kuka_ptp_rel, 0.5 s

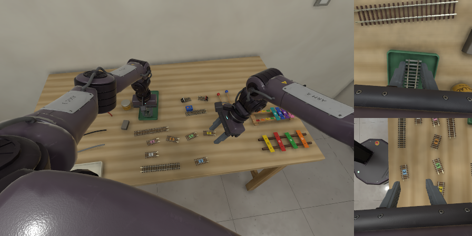R joints 81 4 -106 57 -63 26 -161, 502 58 163, -26 34 -90, 80 60 0, 50. L joints 61 29 -86 20 -63 2 108, 554 419 23, -2 -1 -100, -47 89 0, 29. Torso joints 873. Camera 123 35 773, 52 26 -82, 44 -90 0

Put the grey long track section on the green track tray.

R: PTP_REL {A1 -0.01, A2 -0.18, A3 -0.04, A4 -0.17, A5 -0.02, A6 0.03, A7 0.03}
L: PTP_REL {A1 0.53, A2 -6.28, A3 -13.50, A4 -9.19, A5 2.81, A6 12.80, A7 3.77}
L: GRIP(0.0)
